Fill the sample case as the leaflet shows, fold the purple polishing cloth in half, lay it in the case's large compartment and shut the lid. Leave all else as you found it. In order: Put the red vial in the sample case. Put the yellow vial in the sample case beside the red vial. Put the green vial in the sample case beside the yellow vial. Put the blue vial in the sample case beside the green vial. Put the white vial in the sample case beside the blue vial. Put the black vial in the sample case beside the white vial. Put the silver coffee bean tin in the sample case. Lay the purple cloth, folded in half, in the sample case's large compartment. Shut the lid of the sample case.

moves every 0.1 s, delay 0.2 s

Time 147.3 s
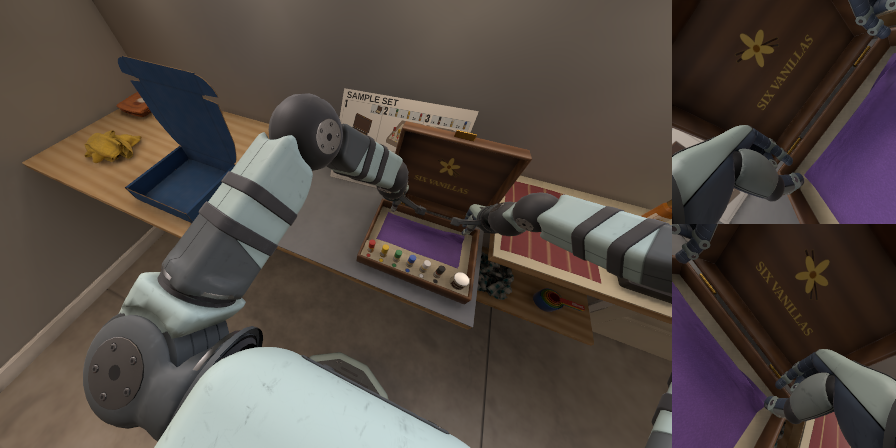C555 R595637344499600501534499594006t513526605i513553605m505537562r491534555e603554264 L547637365500600501453501412006t513474604i513447606m505464562r492466555e492544314 E524555

R486462510509500505500t500490500i500510501 L458476486t500509500i500491500
R485462514510500506500t500489500i500511501 L456478487t500511500i500489500e461475496
R485462515510500506500t500489500i500511500 L455479487t500511500i500489500e459477495
R485461514511500506500t500488500i500511500 L455480486t500512500i500489500
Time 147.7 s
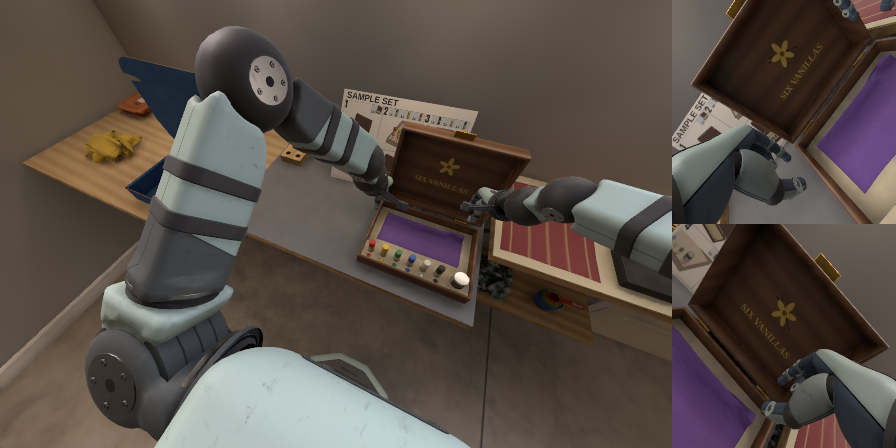C555 R590620346493599512534491593018t513518605i513561606m505537562r491534555e606545257 L532625358500600501453501412017t512481605i513440606m505464562r492466555e479528311 E524555

R485459514511500506500t500488500i500511500 L454483486t500512500i500489500
R484458515512500507500t500488500i500511500e500497497 L453487487t500512500i500489500
R483458516512500507500t500488499i500511499e499498499 L452490488t500511500i500489500
R484459516512500506500t500489499i500511499e498496500 L453491488t500511499i500489499
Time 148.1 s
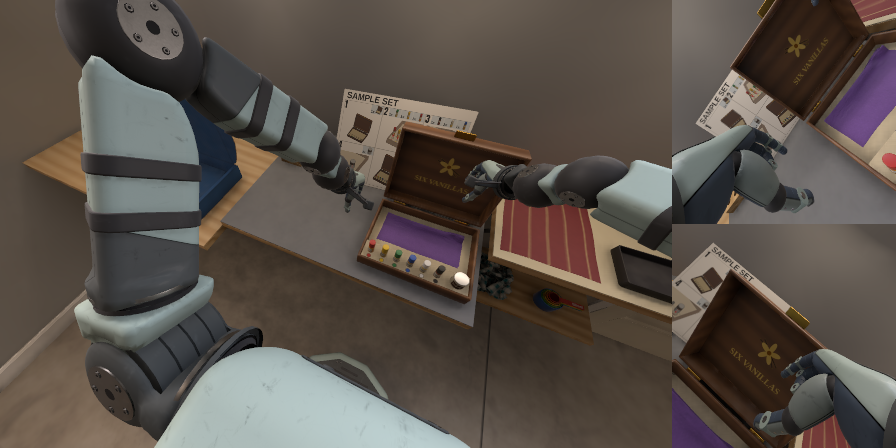C555 R584602353484595528536479591039t512504605i513575606m505537562r491534555e606541255 L512617353500600501453501412038t512495605i513426606m505464562r492466555e461518307 E524555

R485463514511500505500t500491498i500509498e497496502 L459492489t500510499i500491498
R489472510508500504500 L469494492
R494483506505500503500 L481496495
R498493502 L493498497
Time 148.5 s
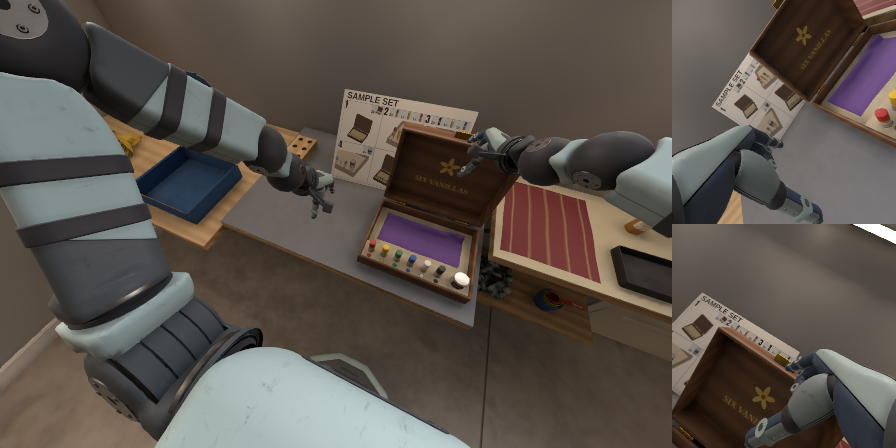C555 R577586360476587543538467587059t512491604i513588604m505537562r491534555e606539254 L493614348500600501453501412058t512509604i513413605m505464562r492466555e442514301 E524555

hold
hold
R501499498 L500499499
hold
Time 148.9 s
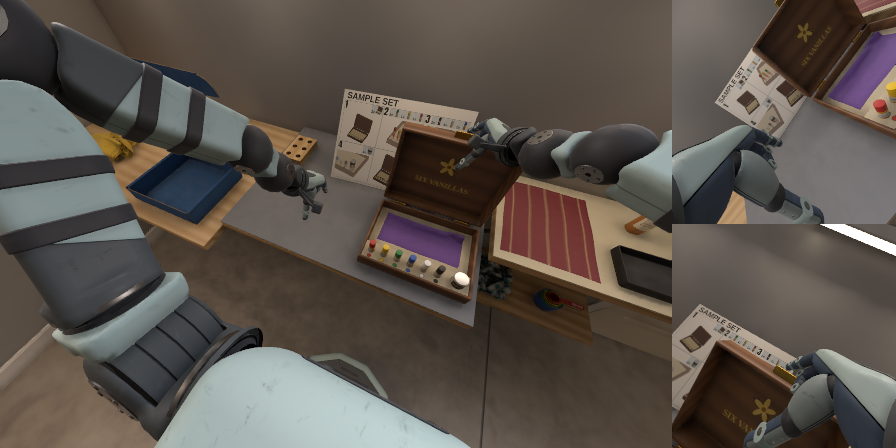C555 R576583362474585546539466586061t512490603i513589604m505537562r491534555e605538254 L490614348500600500453500412060t512510603i513411604m505464562r492466555e437514299 E524555

hold
R500499498 L500499498
hold
hold
